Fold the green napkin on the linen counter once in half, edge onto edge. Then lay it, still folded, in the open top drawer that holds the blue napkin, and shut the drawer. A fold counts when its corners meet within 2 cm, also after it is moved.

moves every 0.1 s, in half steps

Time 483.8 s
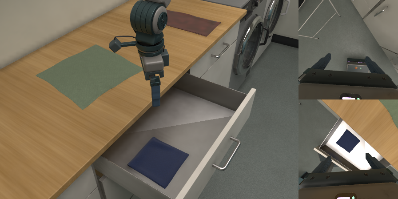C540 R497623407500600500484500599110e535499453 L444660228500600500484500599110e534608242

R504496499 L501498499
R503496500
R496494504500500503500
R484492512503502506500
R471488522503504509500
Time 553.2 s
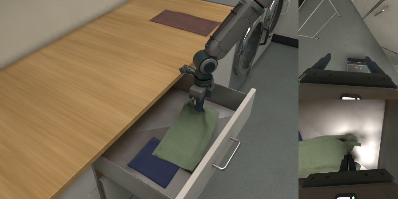C540 R542690458497600496558505581003e598563471 L445660228500600500484500599110e534608242

hold
hold
hold
R507510504499500501500
R510522510
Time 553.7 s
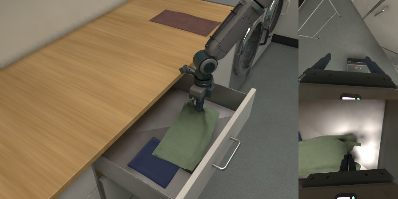C540 R542690458497600496558505581003e599563471 L444660228500600500484500599110e534608242

R510532510
R508534506
R506534503
R503530500500500500540
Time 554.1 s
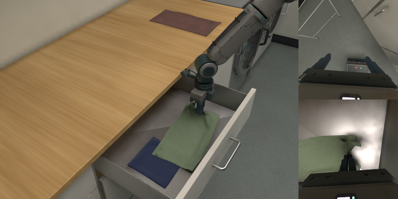C540 R544696460497600496558505581003e604572467 L445660228500600500484500599110e534608242

R500520497500500500540
R500508497500500500540
R500500497501500501540
R503498500501500501522
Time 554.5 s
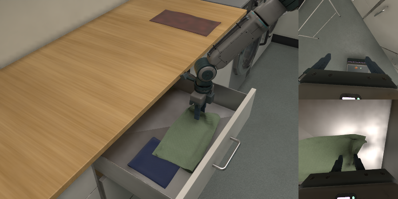C540 R543699459497600495558505581035e606577465 L444660228500600500484500599110e534608242

hold
R501496499500500500500
R501496499
R501494499
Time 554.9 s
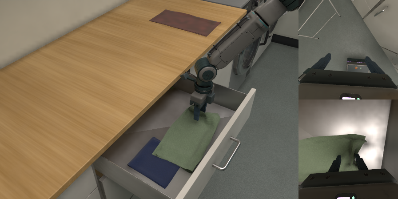C540 R544699459497600496558505581046e606577465 L445660228500600500484500599110e534608242

R501480499
R501462499501500499500
R503448497
R507442493503500494500
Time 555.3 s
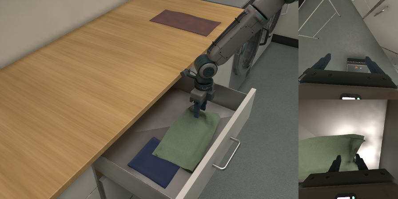C540 R544694460497600496558505581046e603570468 L445660228500600500484500599110e534608242

R515442483507500490500
R524444472510500485500
R529448467512500481500
R532452467513500479500
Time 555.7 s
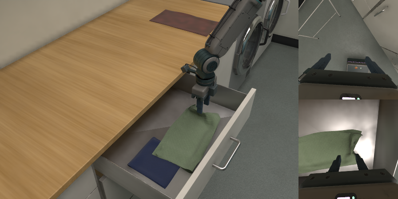C540 R546685456505600501558496581046e593556473 L444660228500600500484500599110e534608242

R531460471512500481500
R525468477510500485500
R518478484507502490500
hold
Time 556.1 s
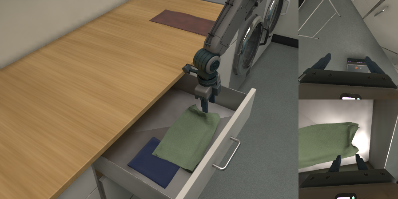C540 R550680452514599508558486580046e587551474 L444660228500600500484500599110e534608242

hold
hold
hold
R501510518506498500460
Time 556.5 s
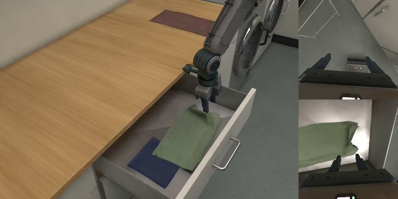C540 R551680452515599508558485580046e587551474 L445660228500600500484500599110e534608242

R499526540511498500460
R498542559518498502460
R496550572523496504462
R495556576525496504500
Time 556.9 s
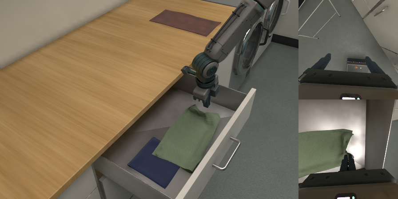C540 R550686460514598517557478579002e599564471 L445660228500600500484500599110e534608242

R493556575524496502500
R488554560520496501500
R484548545
R479540530507498502500
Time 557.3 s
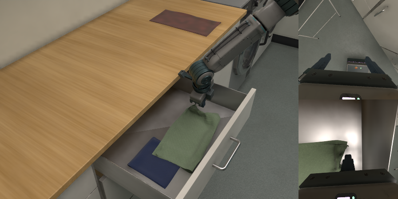C540 R547696472513595528555470578000e606580463 L444660228500600500484500599110e534608242

R477530525
R475520520
R477512519
R478510515
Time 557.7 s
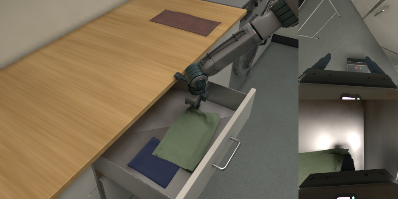C540 R543700475512595529555469577000e605588459 L444660228500600500484500599110e534608242

R481508512
R488506508
hold
hold
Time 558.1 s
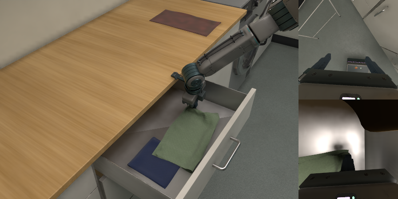C540 R541701477512595529555469577000e603590458 L445660228500600500484500599110e534608242

hold
R501504501
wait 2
R501502501
R501486499
R500468497
